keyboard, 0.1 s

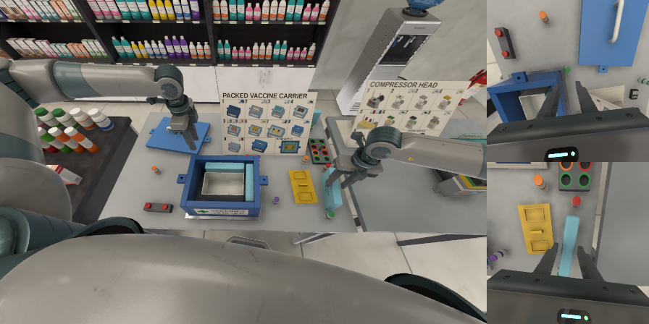R 371 598 270, 0 100 -1, 99 0 -15, 49. L -201 517 418, 0 100 0, 2 0 100, 40. Base. Camera 694, 0 85 53, 100 0 0

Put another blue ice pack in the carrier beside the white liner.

R> x49
